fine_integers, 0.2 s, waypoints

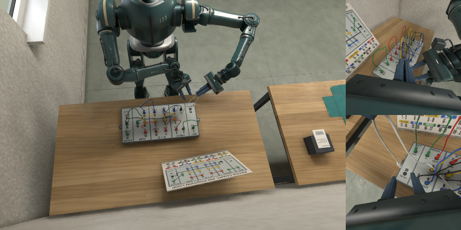R 411 175 170, 52 37 -77, 59 -81 0, 38. L 458 220 284, 31 -80 -52, -94 -33 -6, 3. Base. Camera 908 -9 1243, -33 8 -94, 11 99 4
41094,17484,16974,-26365,-8564,-9581,3757,45766,22038,28384,18949,-13970,11220,297,0,0,0

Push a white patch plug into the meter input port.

41057,17532,17012,-26418,-8595,-9379,3757,45701,21596,27984,19091,-13934,11214,577,21,29,0
